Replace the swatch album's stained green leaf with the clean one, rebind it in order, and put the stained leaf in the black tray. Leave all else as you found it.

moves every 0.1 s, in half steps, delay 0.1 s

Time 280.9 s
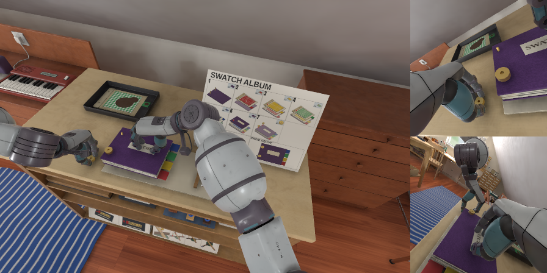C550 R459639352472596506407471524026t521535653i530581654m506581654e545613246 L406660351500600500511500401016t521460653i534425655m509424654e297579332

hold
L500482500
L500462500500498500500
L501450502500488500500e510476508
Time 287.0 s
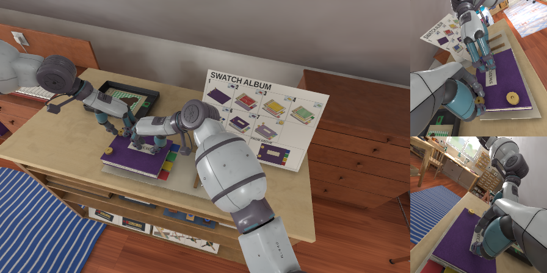C550 R459639352472596507407472524025t521536653i530581654m506581654e545613246 L433641370500600501400500497015t522460653i534425654m509424654e303561337

L501502502497566499500
L501502502498574501500
L501502502498586501500e571530527
Rt501498501 L501502502498596501500
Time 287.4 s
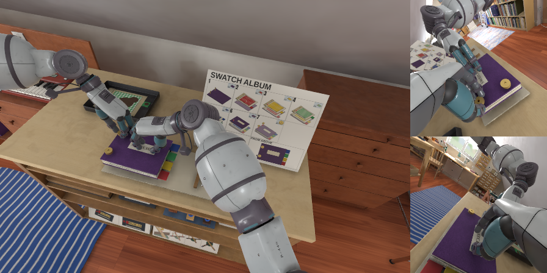C550 R459639352473596507407472524025t521536653i530581654m506581654e545613246 L433641370500600500413500549015t522460652i534425654m509424654e314570341

Rt501497501 L502502503499602503500e603510530
L502502503500606504500
L502500503500606504500m500505499e616494524
L500500504500578504500t500495499i499503499m500502499
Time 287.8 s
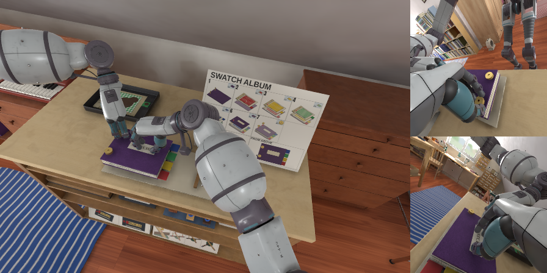C550 R459639352472596507407472524025t521536653i530581654m506581654e545613246 L433642370502600500472500596015t522460652i534425654m509424654e336571347

Lt500501500i500499500m500501500
Rt501496501 L499500503500478504500m500500499
L498502501501428502500t500501500m500499500e434500489
L498502501500400500500t500501500i500499500
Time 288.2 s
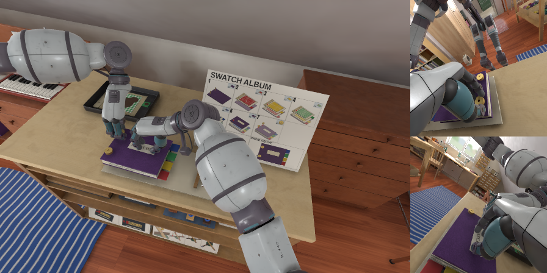C550 R459639352472596507407471524025t521536653i530581654m506581654e545613246 L433642370500600500480500598018t521461652i534423654m509423654e334571346

Rt500495501 L498500501500392500500t500502500i500499500m500498500e393494475
L498500501501396497500t500504500i500496500m500496500
L501498502502402496500m500496500e403478469
Rt501496501 L500500500500410496500t500502500i500497500m500497500
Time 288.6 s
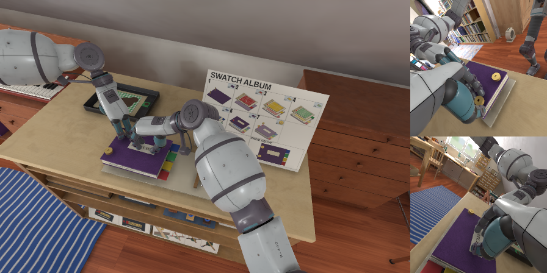C550 R459639352472596507407472524026t521535653i530581654m506581654e545613246 L433642370498600500417498556024t521464652i534420655m509420654e313568341

L500498500500424496500i499498500m500498500e437470475
L500500500502436496500t500501501
L500498500502440496500
L500500500501442497500t500501501e475464487
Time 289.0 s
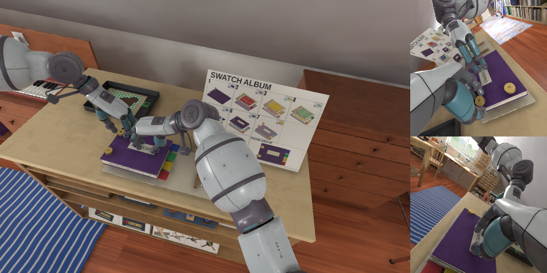C550 R459639352472596507407471524026t521535653i530581654m506581654e545613246 L433642370499600500400499504028t521466653i534418655m509417654e303562337

L500500500502444499500
L502498499502444499500t500501500e483502492
L501502497502444499500e481540493
L500500500502440499500e491552496
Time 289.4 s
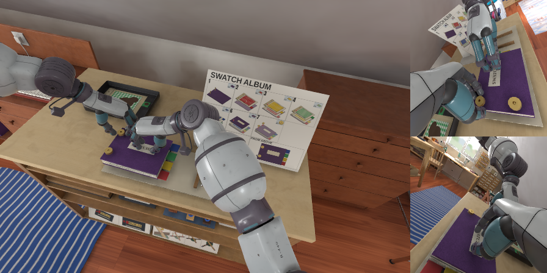C550 R459639352472596507407471524026t521535653i530581654m506581654e545613246 L433642370499600499407499462029t521467653i533418654m509417654e300562336

L501498502502434499500
L503498501502428499500i500499500
L504498500503422501500
Rt501495500 L503500501503412501500
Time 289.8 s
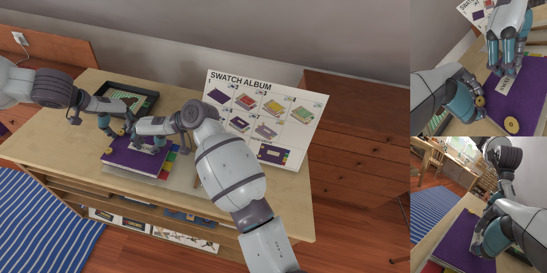C550 R459639352472596507407472524026t521535653i530581654m506581654e545613246 L433642370500600498438499422030t521467653i533417654m509417654e304569337

L503500501503404501500e576514531
L503500501504398502500
L503498501502394503500t500497500i500502500m500503500e611516534
L504500500502392503500t500493500i500506500m500506500
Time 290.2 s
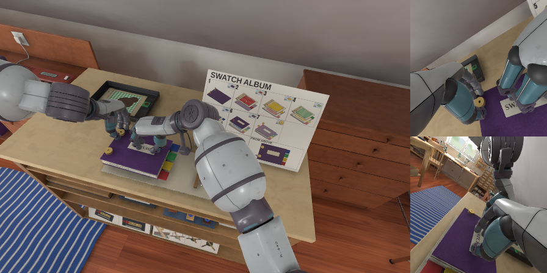C550 R459639352472596507407472524027t521534653i530581654m506581654e545613246 L433642370502600499506499400030t521467653i533417654m509417654e321573343

L504498500503408505500t500494500i500509500m500509500e602506524
L502500499501450506500t501500500i500505500m500505500
Li500505500m500505500
Rt500495502 Lt502494499i500501500m500501500
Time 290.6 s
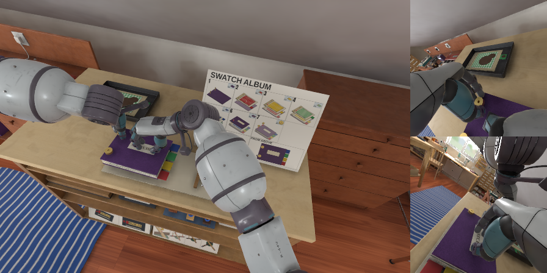C550 R459640352472596506407471524026t522535652i530581654m506581654e545613246 L433642369501600500556499417020t520465654i534424655m509425655e334574346

Lt501489497i500502499m500502498
Lt500490498i500501499m500501499
Lm500501499
L500500504500516500500t500491498i499503499m500502499
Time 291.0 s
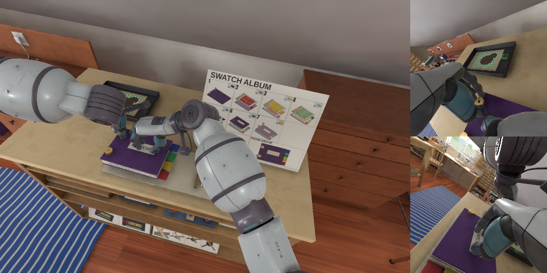C550 R459639352472596507407471524026t521535653i530581654m506581654e545613246 L433642369500600500555500417017t521462653i534424654m509426654e335574346

L500500504499558498500t501490498i499504499m500503499e447478491
L498500504499594498500t501489497m500504498
L497500502499606498500t501487497i499505499e390474472
L498500501501606497500i499505498
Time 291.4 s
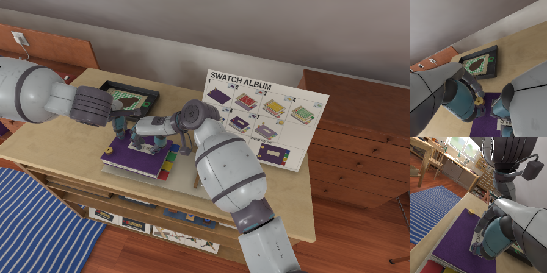C550 R459639352472596507407471524026t521535653i530581654m506581654e545613246 L433642369499600499509499400016t522461653i534424654m509426653e319569343

L498500501500602496500i499506498e400484464
Rt501495501 L498500501498596497500t499488497
L498500501498584497500e444486474
L499502503498572497500e463472483
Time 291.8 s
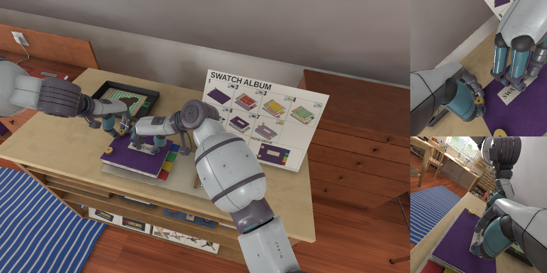C550 R459639352472596507407472524026t521535653i530581654m506581654e545613246 L433642369498600500440499420015t522460653i534424654m509426654e303566337

L498502501498566497500
L498500501498564497500
L501500502498560497500e496488498
L501502502499558498500
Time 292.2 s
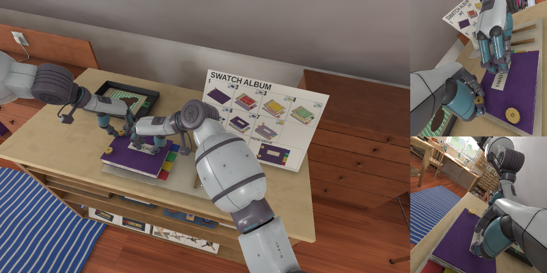C550 R459639352472596507407471524026t521535653i530581654m506581654e545613246 L433642370499600500409499459015t522460653i534424654m509425654e300561336

L501500502497558499500t498489496
L501500502497560499500e510542505
L503500501499562498500
L501500502499564498500
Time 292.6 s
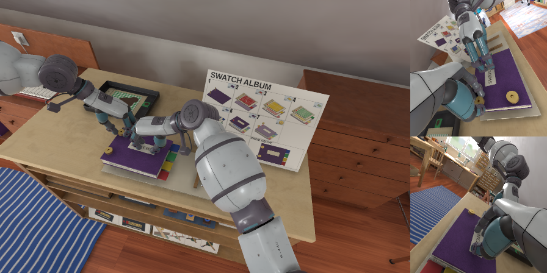C550 R459639352472596507407472524026t521535653i530581654m506581654e545613246 L433642370500600500400500502015t521460653i534424654m509425654e303568337

L501500502498570501500
Rt501495500 L503500501498580501500
L503500501498590501500e582520529
L503500501499598503500
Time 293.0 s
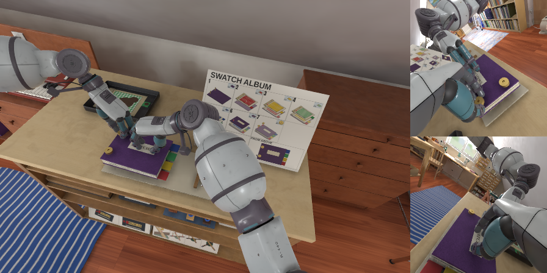C550 R459639352472596507407472524026t521535653i530581654m506581654e545613246 L433642370501600501422500563015t520460653i534424654m509425654e316574341

L503498501499606503500e612502532
L503498501499608503500
L503498501500598504500t500492498i499504499m500504499e604490520
L503498501500558504500t500498500i500501500m500501500
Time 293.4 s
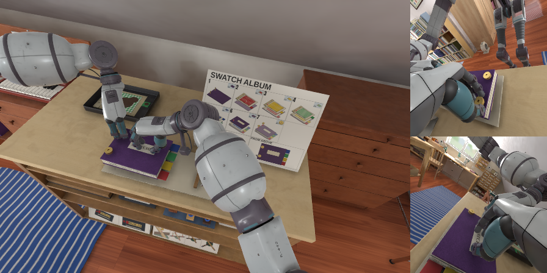C550 R459640352472596506407472524026t522535653i530581654m506581654e545613246 L433642370502600500480500598015t520460653i534425654m509425654e337575347

L502498499500508504500t500501500i500499500m500499500
Rt500495502 L497500499500452504500
L497500499501410502500i500499500m500498500e419502487
L497500499500394500500t500500499i500499500
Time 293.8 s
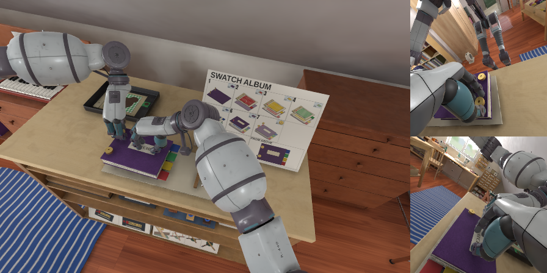C550 R459639352472596507407471524026t522535653i530581654m506581654e545613246 L433642370499600500471499596020t519463653i534423654m509424654e331575346

L497498499501392497500t501502500i500496500m500497500e388492471
L498500501501400497500t501504500i500496500m500496500
L498498501500406496500t501503500m500496499e407480468
L499502498500418496500t500501500i500498500m500497500
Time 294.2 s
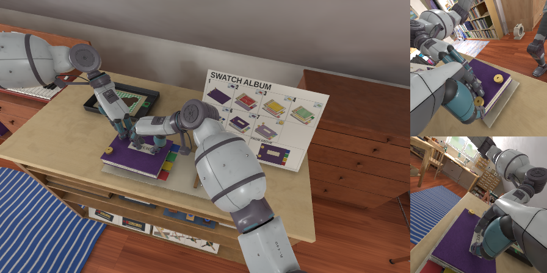C550 R459639352472596507407472524027t521534654i530581654m506581654e545613246 L433642370498600500412498548026t520466653i534420654m509420654e311572340

Rt500496501 L500498500502430496500t501500500i500498500e447470479
L500500500502436496500e462456484
L500500500502438496500t501501500
L500500500502440499500
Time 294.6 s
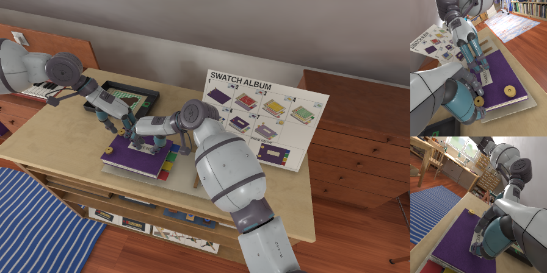C550 R459639352472596507407472524026t521535654i530581654m506581654e545613246 L433642370499600499400499497028t521466653i534418654m509418654e302564337

L500500500502442499500e483498492
Rt501496500 L500500500502444499500m500499500e486532492
L500502500502442499500e489546493
L501500502502436499500
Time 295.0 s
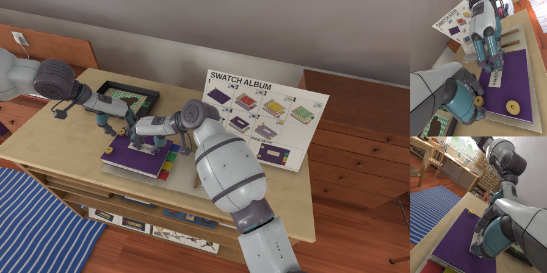C550 R459639352472596506407472524026t521535653i530581654m506581654e545613246 L433642369499600499411499455029t521467653i534418654m509417654e300568335

L501498502503432498500
L502498499503430501500e527512514
L502500499503420501500
L503500501503408501500e567514529
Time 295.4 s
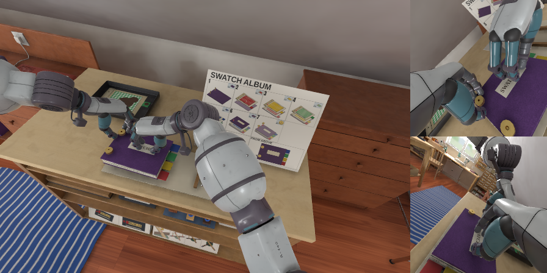C550 R459639352472596507407472524026t521534653i530581654m506581654e545613246 L433642369500600498445499416030t521467653i534418654m509417654e305572337

L501500502502400503500
L503498501502396503500i500501500e609518536
L503500501502392503500t500497500i500504500m500504500
Rt501497501 L503498501503396505500t500493500i500508500m500508500e611512527
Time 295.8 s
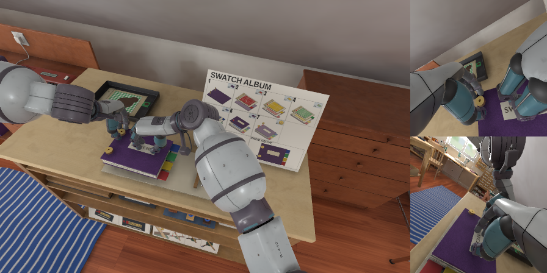C550 R459639352472596506407472524026t521534653i530581654m506581654e545613246 L433642370502600499518498402029t521467653i534418654m509417654e324577344

L502500499501434506500t500490500i500505500m500510500
L503498501501476506500t500498500i500505500m500504500
Lt500501500i499502500
L498500501501498502500t501497499i499503499m500501499
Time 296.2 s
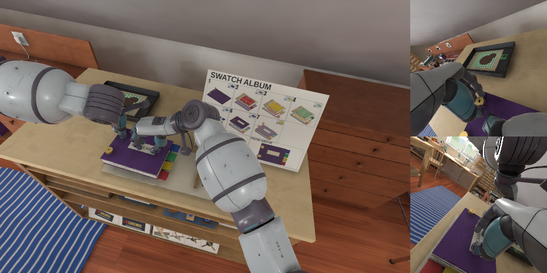C550 R459639352472596507407472524026t522535653i530581654m506581654e545613246 L433641369500600500555500417019t521463653i534424655m509425654e334577346

Lt501491498i499504499m500503499
Lt501492498i499503499m500502499
L498502501500506500500t501494499
L499502503500542500500t501493499i499504499m500502500e459478495
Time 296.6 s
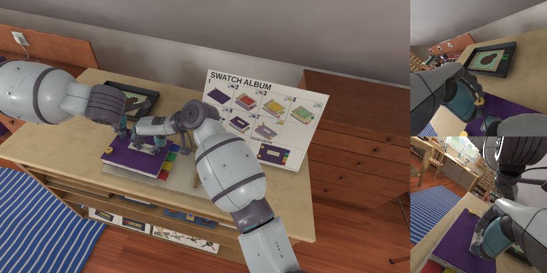C550 R459639352472596507407472524026t522535653i530581654m506581654e545613246 L433642369500600500556500417017t521462653i534424655m509426654e334577346

L499502503498584501500t501492498m500502499
Rt500496501 L498502501499604498500t501490498i500505499e397474475
L498502501499608498500t501489497m499503499
L498502501499604498500t501489497i499506498m499504499e398482465
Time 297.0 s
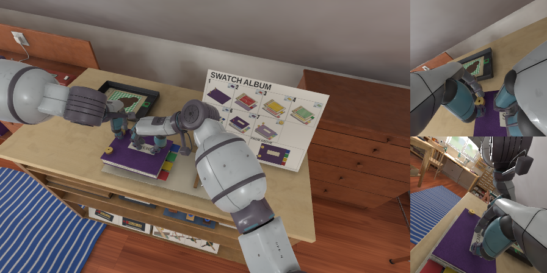C550 R459639352472596507407471524026t521535653i530581654m506581654e545613246 L433642370499600500497500400016t521462653i534424655m509426653e315571342

L500502500498598497500t501489497i498507498
L500502500497588495500e430484471
L500502500498578497500e455472481
L500502500498572497500
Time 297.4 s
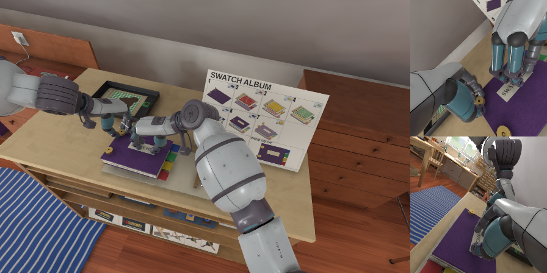C550 R459639352472596507407472524026t521535653i530581654m506581654e545613246 L433642370499600500433499425015t521461653i533424655m508426654e302566337

Rt501497501 L500502500496566498500e483480492
L500502500496562498500
L500502500499560498500
L500502500499558498500
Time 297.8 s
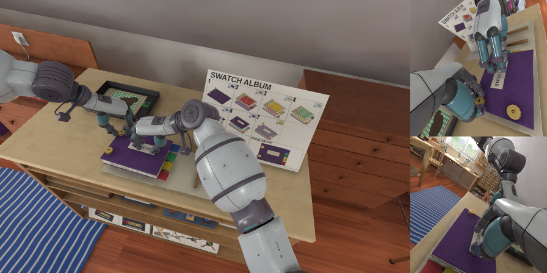C550 R459639352472596507407472524026t522535653i530581654m506581654e545613246 L433642370499600500406499466015t521461653i533424655m508426654e300564336

L500502500497558499500e517502508
L503502501497560499500
L503502501497560499500e533520515
L500502500498564501500
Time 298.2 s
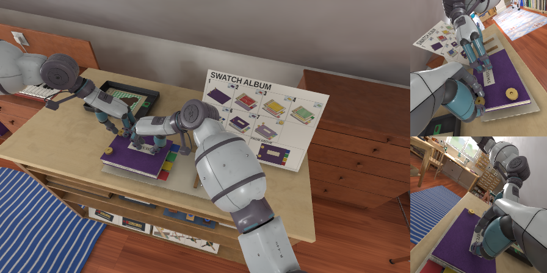C550 R459639352472596506407472524026t522535653i530581654m506581654e545613246 L433642370501600500401500516015t521461653i533424655m508427654e305567338

L501502502499574503500
L501502502499584503500e574524527
Rt500496500 L501502502498594501500
L501502502499604503500e603508530
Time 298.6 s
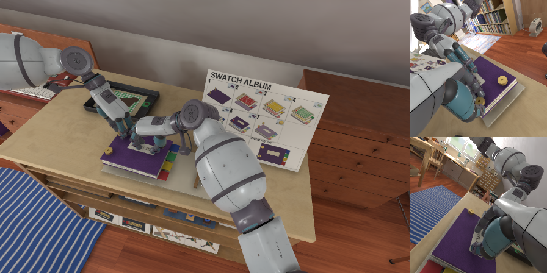C550 R459639352472596506407472524026t522535653i530581654m506581654e545613246 L433642370501600500429501571015t521461653i533424655m508427654e319573343

L501502502500608504500t500489497
L501500502500608504500t500491498i499507498e616492524
R500506500t499496501 L501500502500574504500t500496499i500503499m500501499
Lt501500500i500499500m500499500
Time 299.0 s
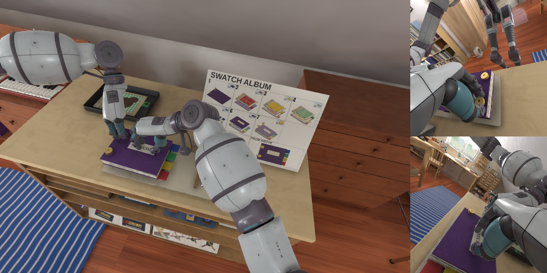C550 R459640352472596506407472524026t522535653i530581654m506581654e545613246 L433642370502600499490501599016t520461653i533425655m508427654e339572347

L499500503502472503500
L498502501502424503500t500501500i499499500m500499500e432502488
L498502501501398502500i500499500m500499500e400500480
L498500501500392500500t500502500i500498500m500498500e389494473
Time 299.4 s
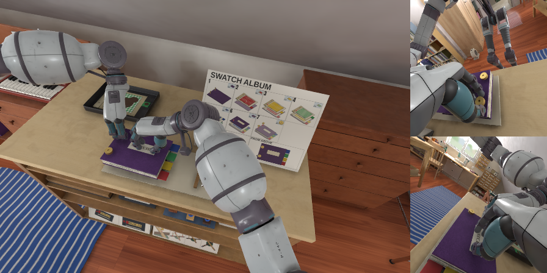C550 R459639352472596506407472524026t522535653i530581654m506581654e545613246 L433642370499600500460499592019t520463653i533422655m508425654e328572345

L498500501501396497500t501505500i500494500m500493500
L498500501502404496500t501506500m500491500e403480469
L498500501501412494500t501504500m501494500
L500500500501426494500t501500500e437472475
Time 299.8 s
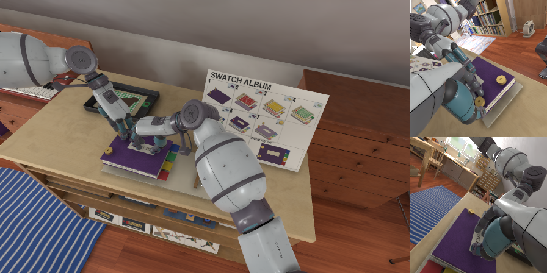C550 R459639352472596506407472524026t521535653i530581654m506581654e545613246 L433642370498600500408498539031t521468653i533417655m508417654e309568340

L500500500501436497500i500500499
Rt500496501 L499500503502440499500e474454488
L499500503502442499500t500499500
L500500500503444498500
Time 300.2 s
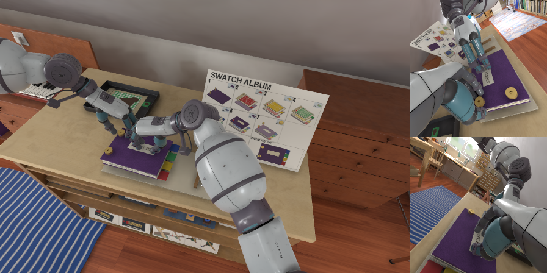C550 R459639352472596506407472524026t521535653i530581654m506581654e545613246 L433642370499600499400498492030t522467653i533417654m509416654e303560337

L499500498503446498500e486504492
L500500500502446499500e484534493
L500500500502438499500e490560495
L503500501502430499500
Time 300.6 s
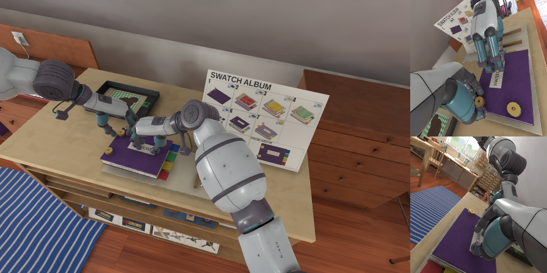C550 R459639352472596506407472524026t521535653i530581654m506581654e545613246 L433642369499600499412499452030t521467653i533417654m509416654e300566336

L502498503503426498500
L503498501504418500500
L503500501503410501500
L504500502501404502500e581518532
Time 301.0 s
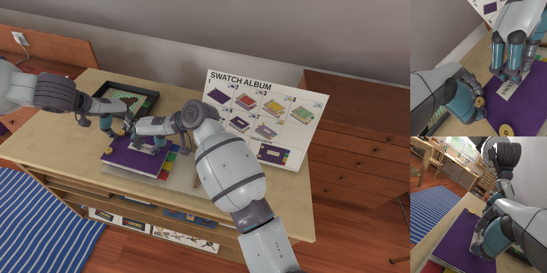C550 R459639352472596506407472524026t521535653i530581654m506581654e545613246 L433642369501600499455499411030t521467653i533417654m509416654e307572339

L504500502502398503500
L503498501503392505500t500497500i500502500m500502500e611518534
L503500501503392505500t500494500i500505500m500506500e615518530
L503498501503416505500t500491500i500509500m500509500e593506520
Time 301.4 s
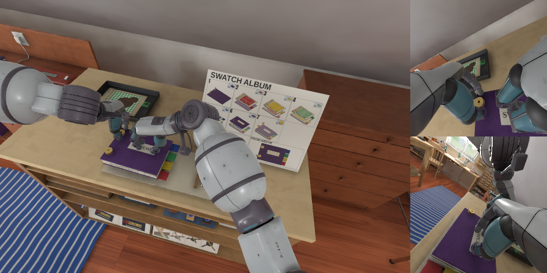C550 R459639352472596506407472524026t521535653i530581654m506581654e545613246 L433642370502600499531498405028t522466653i533418654m509417654e329576345

L503498501503460505500t500501500i500498500m500499500
L501498502502490503500t501498499i500498500m500498500
Lt502493497i500499499m499499498
Lt501489497i500503499m499503499
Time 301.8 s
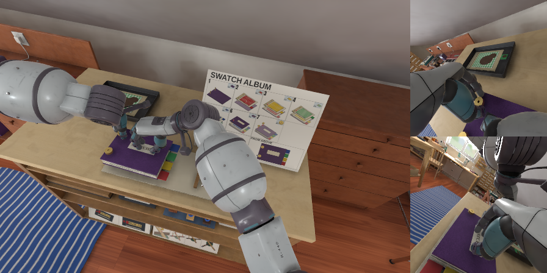C550 R459639352472596506407472524026t521535653i530581654m506581654e545613246 L433642369501600500556500417024t521464653i533420654m509420654e335576346

Lt501490497
Lt501489498i499503500m500503500
Li499503500
Lt501490498m500503499
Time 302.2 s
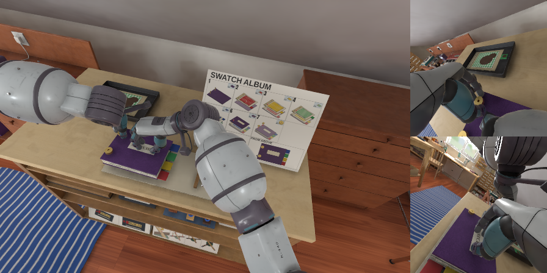C550 R459639352472596507407471524026t521535653i530581654m506581654e545613246 L434642369500600500555500417018t522461653i533422654m509422653e335576346

Lt501489497i500504499m500504499
hold
Rt499495501 Lt501488497i500504499
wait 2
L498500504500544500500
L499502506498590501500e408470484
Rt500494501 L495500503499608498500
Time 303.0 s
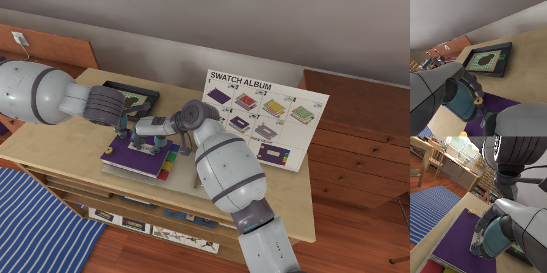C550 R459639352472596506407471524025t521536653i530581654m506581654e545613246 L434642369499600500535500406017t522460653i533423654m509423653e327573345

L497502502499608498500e386476468
L498502504499604498500
L499502503498598497500e412486465
L499502503498588497500
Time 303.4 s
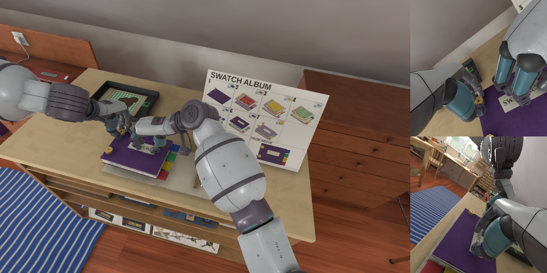C550 R459639352472596507407471524026t521535653i530581654m506581654e545613246 L433642369498600500458499409017t523460653i534422654m509423653e307569338

L499502503498576497500e455472481
L499502503498570497500
L501502502498566497500e480478491
L501502502498562497500
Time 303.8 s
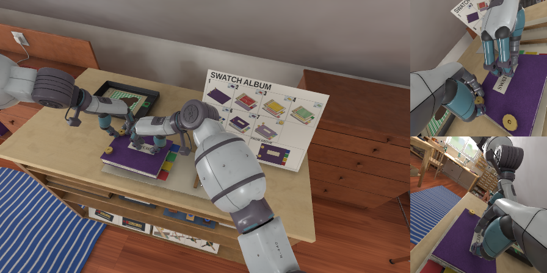C550 R459639352472596507407471524026t521535653i530581654m506581654e545613246 L433642369498600501416499446017t523460653i534422654m508423653e300564336

Rt501495501 L501502502496560498500
L501502502496558498500
L503502501499560498500t499490497i499505499e517506508
L503502501499560498500
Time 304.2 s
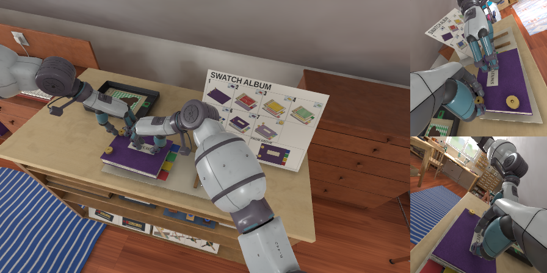C550 R459639352472596507407472524026t521535653i530581654m506581654e545613246 L433642370500600500401500488017t523459653i534422654m508423653e302564336

L504500500497560499500
L504500500498564501500e542526518
L504502500498576501500
L504502500498588501500e576522528
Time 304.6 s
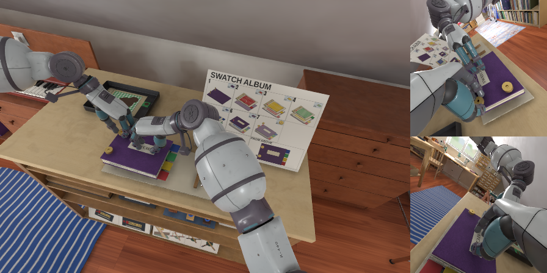C550 R459639352472596506407472524026t521535653i530581654m506581654e545613246 L433642370500600501407500536017t522460653i533423654m508423653e310570340

L504500500498596501500
L504500500499604503500e609510531
L503500498499608503500
L503500498499606506500t499491497i500503499e613494522
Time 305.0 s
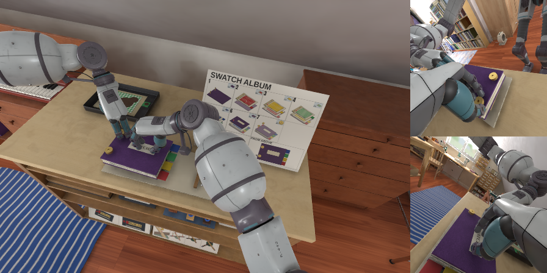C550 R459639352472596506407472524026t522535653i530581654m506581654e545613246 L433642370501600501455500590017t522460653i533423654m508423653e331573346

L503500498499572506500t500496499i500501500m500501500
L503500498500524504500t501500500i500499500m500499500
Rt499495501 L500500500501468502500t500501500e477498498
L500500500501420502500i500499500m500498500
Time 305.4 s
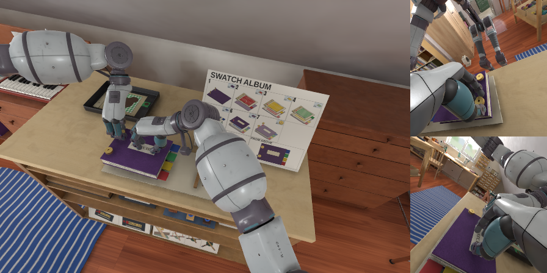C550 R459639352472596506407471524025t522535653i530581654m506581654e545613246 L433642370500600500485500599020t522462653i534422654m508423653e338572347

L497502499500396500500t499500500i500499500m500498500e395500478
Rt499495501 L497502499499392498500t500501500i500498500m500497500
L498498501501398497500t500503500i500497500e397488470
L500500500501404497500i500497500m500498500
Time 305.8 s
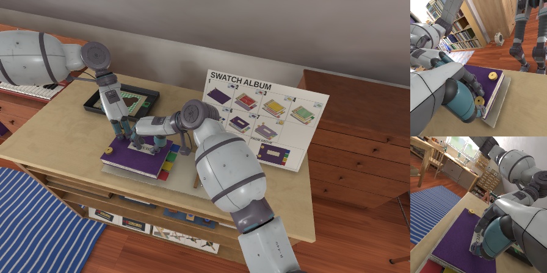C550 R459639352472596506407472524026t522535653i530581654m506581654e545613246 L433642370498600500426499567023t522463653i534420654m508420653e317571342

L500498500500414496500e424474472
L499500498501428494500m500498501
L500500500502438496500t500501500i500499500e459466483
L500502500501440497500e474454488
